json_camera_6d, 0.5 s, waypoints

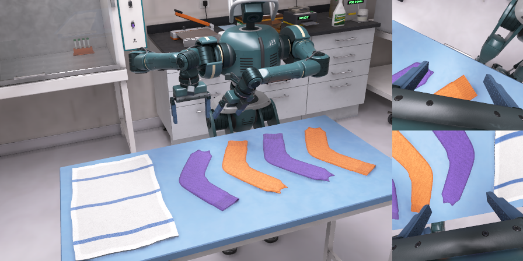R -16 -48 1417, 5 89 45, -95 18 -25, 110. L 125 -68 1601, -39 60 70, 82 -13 56, 110. Base. Camera 1648, -5 -89 -45
{"right": {"position": [-0.016, -0.048, 1.417], "rotation": [0.303, 0.417, -0.857, -0.951, 0.184, -0.247], "gripper": 0.110}, "left": {"position": [0.125, -0.068, 1.601], "rotation": [-0.427, -0.788, 0.444, 0.818, -0.128, 0.561], "gripper": 0.110}, "base": [0.000, 0.000, 0.000]}

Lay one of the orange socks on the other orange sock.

{"right": {"position": [-0.010, -0.044, 1.416], "rotation": [0.303, 0.412, -0.860, -0.951, 0.184, -0.247], "gripper": 0.110}, "left": {"position": [0.191, -0.036, 1.573], "rotation": [-0.285, -0.596, 0.750, 0.958, -0.172, 0.228], "gripper": 0.110}, "base": [0.000, 0.000, 0.000]}
